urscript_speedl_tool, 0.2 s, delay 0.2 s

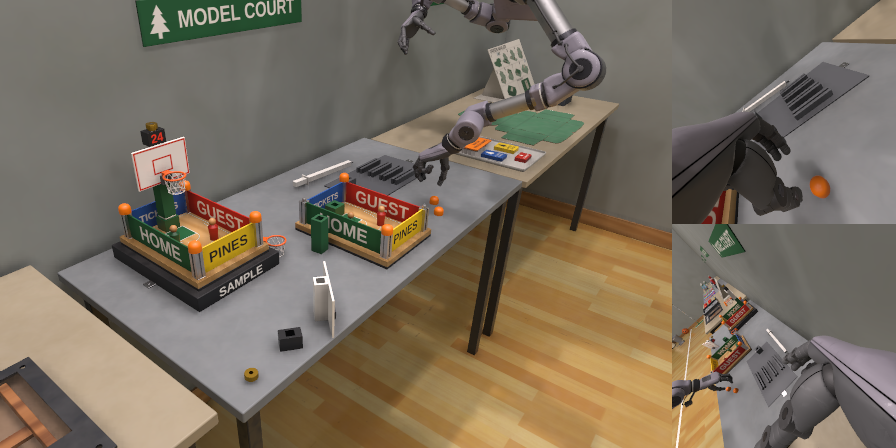R 318 343 2059, 33 48 -81, -90 43 -11, 96, tips 15 -12 123, 26 105 124, 5 106 125, -16 106 122, -40 102 103. L 307 667 1486, -1 100 0, 79 1 -61, 45, tips 15 -17 124, 23 -76 126, 5 -77 126, -11 -40 66, -27 -37 59. Base. Camera 753, 0 49 87, 100 -1 0

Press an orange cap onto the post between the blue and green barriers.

speedl(in_tool([0.000, 0.000, 0.000, 0.00, 0.00, 0.00]), a=5) # right
rq_move(0) # right
set_thumb([0.000, 0.000, 0.000]) # right
set_index([0.000, 0.000, 0.000]) # right
set_middle([0.000, 0.000, 0.000]) # right
set_ring([0.000, 0.000, 0.000]) # right
set_little([0.000, 0.000, 0.000]) # right
speedl(in_tool([0.003, 0.003, 0.026, 0.00, 0.00, 0.00]), a=5) # left
rq_move(136) # left
set_thumb([0.000, 0.000, 0.000]) # left
set_index([0.000, 0.000, 0.000]) # left
set_middle([0.000, 0.000, 0.000]) # left
set_ring([0.000, 0.000, 0.000]) # left
set_little([0.000, 0.000, 0.000]) # left
set_base([0.000, 0.000, 0.00])
